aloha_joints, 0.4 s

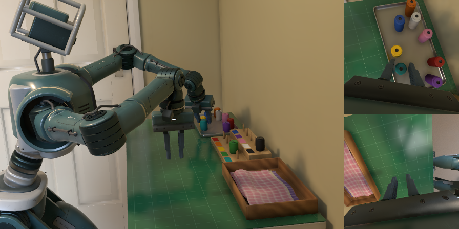R joints 101 63 -85 119 -78 101 -32, 380 -260 133, 0 0 -100, -100 1 0, 24. L joints 110 45 -124 88 75 -78 -75, 566 370 48, 25 43 -87, 87 -49 0, 38. Torso joints 252. Base. Camera 262 -1543 582, 9 96 -25, 99 -11 -6
[1.922, 0.778, -2.160, 1.532, 1.315, -1.354, -1.308, 0.34, 1.766, 1.104, -1.475, 2.075, -1.357, 1.761, -0.563, 0.22, 0.252, 0.000, 0.000, 0.000]

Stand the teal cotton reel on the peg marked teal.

[1.863, 0.787, -2.131, 1.529, 1.272, -1.343, -1.291, 0.34, 1.767, 1.104, -1.475, 2.075, -1.357, 1.762, -0.563, 0.22, 0.252, 0.000, 0.000, 0.000]
